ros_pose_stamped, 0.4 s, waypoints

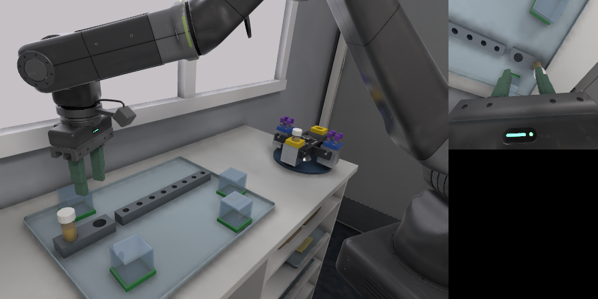R 391 575 961, 0 -1 -100, -81 58 -1, 43. Base. Camera -130 561 1264, 81 -41 -42, -41 -91 8
pose: {position: {x: 0.3914, y: 0.5753, z: 0.9610}, orientation: {x: 0.457, y: -0.889, z: 0.005, w: 0.002}}
gripper: {position: 0.0428}
base: {forward: 0.0000, left: 0.0000, turn_left: 0.000}

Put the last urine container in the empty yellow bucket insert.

pose: {position: {x: 0.3798, y: 0.6236, z: 0.9510}, orientation: {x: 0.455, y: -0.890, z: 0.000, w: 0.002}}
base: {forward: 0.0000, left: -0.0005, turn_left: 0.000}
